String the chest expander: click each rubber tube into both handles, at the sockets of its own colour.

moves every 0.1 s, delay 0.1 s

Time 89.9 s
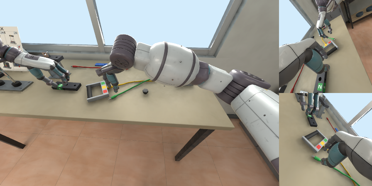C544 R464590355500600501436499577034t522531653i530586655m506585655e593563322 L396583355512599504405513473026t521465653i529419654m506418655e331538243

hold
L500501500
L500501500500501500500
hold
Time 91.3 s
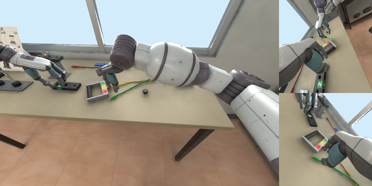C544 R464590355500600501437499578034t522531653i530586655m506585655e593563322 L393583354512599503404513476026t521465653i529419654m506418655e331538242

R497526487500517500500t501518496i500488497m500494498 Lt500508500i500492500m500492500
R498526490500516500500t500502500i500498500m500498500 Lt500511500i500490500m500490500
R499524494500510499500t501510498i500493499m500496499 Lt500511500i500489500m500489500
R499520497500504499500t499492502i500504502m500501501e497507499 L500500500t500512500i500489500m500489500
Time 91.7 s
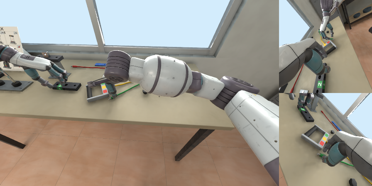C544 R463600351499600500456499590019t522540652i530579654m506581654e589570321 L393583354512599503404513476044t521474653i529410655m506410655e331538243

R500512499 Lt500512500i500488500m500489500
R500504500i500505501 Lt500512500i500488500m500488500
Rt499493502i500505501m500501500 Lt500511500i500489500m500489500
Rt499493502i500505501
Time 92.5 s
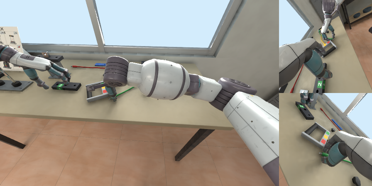C544 R463603351500600500458500591024t522537653i530582655m506582654e588571321 L393582354512599503404513476083t521494653i530390655m506390655e331538243

Rt500503501i500495500m500495500
Ri500494500
Rt500505500i500494500m500495500
Rt500506500i500494500m500495500
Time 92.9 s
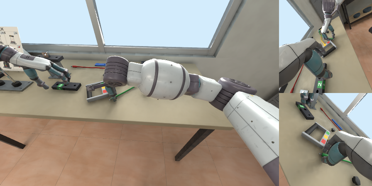C544 R463603350500600500458500591018t521539654i530577655m506577654e588571321 L393582354512599503404513476083t521494653i530390655m506390655e330538243

Rt500506500i500494500m500495500
Rt500507500i500494500m500501500
Rt500502499i500494500
Rt500509498i500496499m500497499
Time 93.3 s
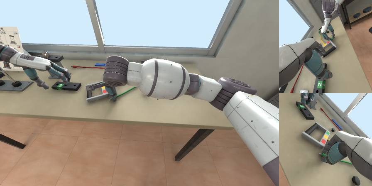C544 R463602350500600500458500591013t521540655i530571655m506575655e588571321 L393582354512599503404513476083t521494653i530390655m506390655e330538243

Rt502520494i499490496m500492498
Rt503531488i499484492m501489496
Rt504534487i499482492m501490496
R501502502t504534487i500482492 L503502502500499500500
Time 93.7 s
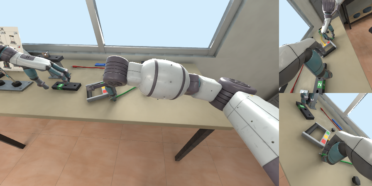C544 R463603350500600500458500591009t521542654i529570654m506572654e588571321 L393582354512599503404513476083t521494653i530390655m506390655e330538243

R501496502t504532487i500481492 L509503505500498500500
R501487505 L515505508500498500500e502497508
R500477508 L519505509500498500500e503497511
R498475517500502500500 L520504510500497500500e503500510
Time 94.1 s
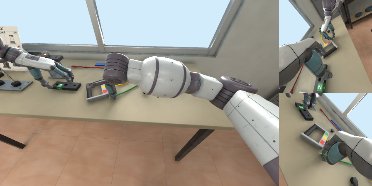C544 R463600351500600500458500591008t522543654i531570655m506573655e588570321 L396584355512599503404513474083t521494653i530390655m506390655e331538244

R495478530 L521506510500496500500
R493486541500502500500 L522507511500496500500
R492492546500502500500e487491506 L522506511500497500500
R492496546501503501500e485491506 L521505510500497500500
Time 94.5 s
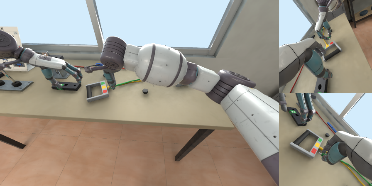C544 R461592364500600500460500592008t522543653i532570655m506573655e584564324 L406586360512599504406512468083t521494653i530390655m506390655e333538249

R492499543e485494505 L519505509501497500500
R492507534501502500500e486501503 L518505508501497500500
R492515525501502500500e487504502 L516505508
R493522515 L514504508500498500500
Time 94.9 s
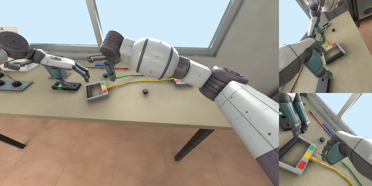C544 R458592381500600500463500593007t522543653i532570655m506573655e578562326 L414588364511599504407512465083t521494653i530390655m506390655e334539254

R496524508 L513503506500498499500
R498521502 L512502505500498499500
R498517499 L511503505501498500500
R498510499 L508502504
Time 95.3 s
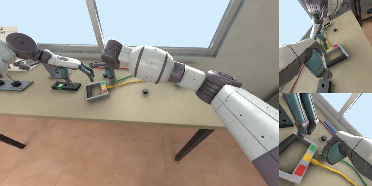C544 R456601384500600500464500593007t522543653i532570655m506573655e575566326 L419589366512599504408513462083t521494653i530390655m506390655e336540258

R499506499
hold
hold
hold
R498500498 L507508503
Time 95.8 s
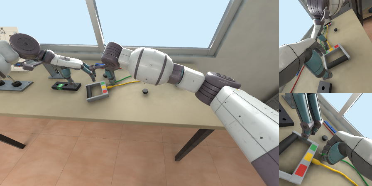C544 R456602384500600501464499593007t522543653i532570655m506572654e575568326 L421590367511599505409513462083t521494653i530390655m506390655e336540259

R496496497 L514515506500501500500
R495496497499501500500 L518519507
R496497498500503500500 L517517507500501500500
R496499497500503500500 L511517504e505502510
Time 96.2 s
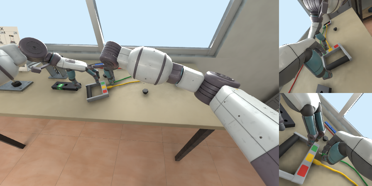C544 R455601383500600501464499593007t522543653i532570655m506573654e574567326 L425594369511599505408512462083t521494653i530390655m506390655e338542262

R497500497500503500500 L504519501
R499500499 L499520500500500500500
L499525499
L499526500
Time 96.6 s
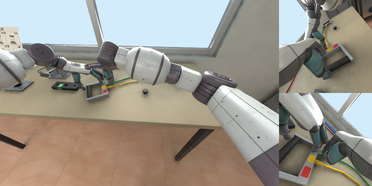C544 R453601382500600501468499595007t522543653i532570655m506573654e572567327 L428599371513599507408515463084t521494653i529390655m506390653e339544265

Li501501500
hold
hold
Lm500501503
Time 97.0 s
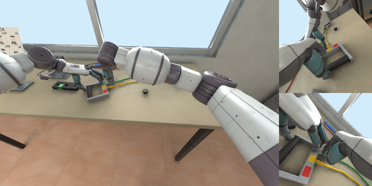C544 R453601382500600501468499595007t522543653i532570655m506572654e572568327 L428600371517598508409519463085t521494653i530389654m506389653e339545264

Li501502501
R499503504
R500504505 Lm499501504
R500504505 Li500502501
Re501497501
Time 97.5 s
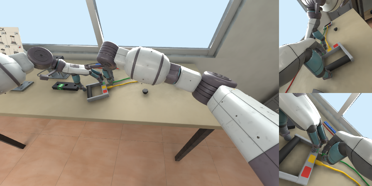C544 R453601383500600501468499595007t522543653i532570655m506573654e572568327 L428600371518598509409520463084t521494653i530389654m506389653e338545263

hold
hold
R498502503
R496503503
